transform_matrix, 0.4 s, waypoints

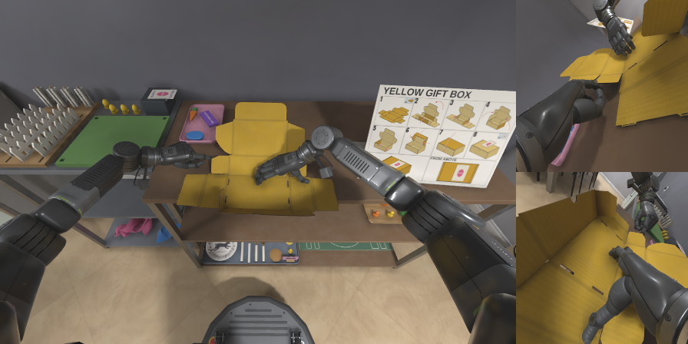R 505 -79 817, 1 3 -100, -3 100 3, 96, tips 15 -37 105, 21 130 107, 4 131 108, -13 131 104, -31 124 85. L 578 223 829, 33 -38 -86, -25 85 -47, 0, tips 32 -78 95, 27 -108 122, 5 -40 64, -10 -38 59, -22 -37 55. Base. Head 0 49. Camera 82 3 1395, 64 0 -77, 1 -100 0
right matrix: -0.999 -0.034 0.006 0.505 -0.034 0.999 0.026 -0.079 -0.007 0.025 -1.000 0.817; gripper: 0.096; thumb: 0.015 -0.037 0.105; index: 0.021 0.130 0.107; middle: 0.004 0.131 0.108; ring: -0.013 0.131 0.104; little: -0.031 0.124 0.085
left matrix: -0.911 -0.251 0.326 0.578 -0.370 0.847 -0.382 0.223 -0.180 -0.469 -0.865 0.829; gripper: 0.000; thumb: 0.032 -0.078 0.095; index: 0.027 -0.108 0.122; middle: 0.005 -0.040 0.064; ring: -0.010 -0.038 0.059; little: -0.022 -0.037 0.055
base: 0.000 0.000 0.000
head: 0.006 0.854

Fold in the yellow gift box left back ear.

right matrix: -0.999 -0.043 -0.004 0.502 -0.043 0.999 0.016 -0.081 0.004 0.016 -1.000 0.805; thumb: 0.011 -0.029 0.111; middle: 0.005 0.117 0.115; little: -0.031 0.125 0.083
left matrix: -0.944 -0.216 0.248 0.551 -0.263 0.949 -0.175 0.197 -0.197 -0.231 -0.953 0.866; thumb: 0.032 -0.079 0.095; index: 0.030 -0.111 0.121; ring: -0.010 -0.037 0.059; little: -0.022 -0.038 0.055
base: 0.000 0.000 -0.001
head: 0.004 0.852
